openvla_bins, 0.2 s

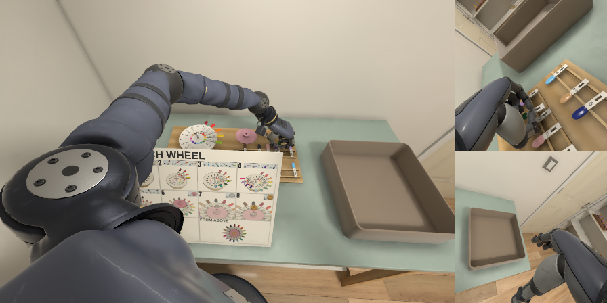R 422 53 249, 0 62 78, 68 -57 46, 96, tips 15 -12 123, 21 106 124, 4 106 125, -13 107 122, -28 104 102. L 203 -14 785, 2 62 78, -99 -11 12, 0, tips 18 -35 106, 19 -55 108, 7 -43 71, -10 -41 63, -22 -39 56. Base. Head 43 51. Camera 645, 0 -62 -78

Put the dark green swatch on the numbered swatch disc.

128 128 128 128 128 128 255 128 128 128 128 128 128 128 128 128 128 128 128 128 128 128 111 125 124 128 148 153 0 128 128 128 128 128 128 128 128 128 128 128 128 128 128 128 128 128 128 128 128
